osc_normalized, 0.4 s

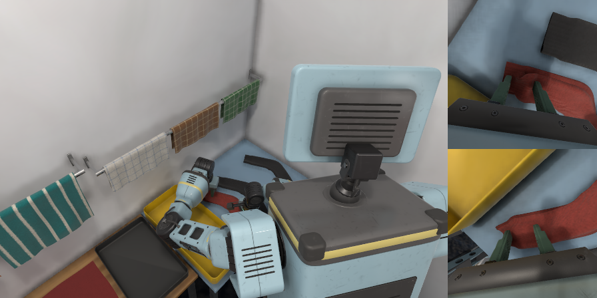R 339 145 19, -2 12 -99, 99 16 0, 44. L 534 278 21, 8 -4 -100, -42 -91 0, 44. Base. Camera -265 391 1099, 70 -17 -70, -21 -98 2

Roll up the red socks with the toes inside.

[-0.001, -0.001, 0.091, 0.000, 0.000, 0.000, 0.20, -0.002, 0.000, 0.197, 0.000, 0.000, 0.000, 0.20, 0.000, 0.000, 0.000]
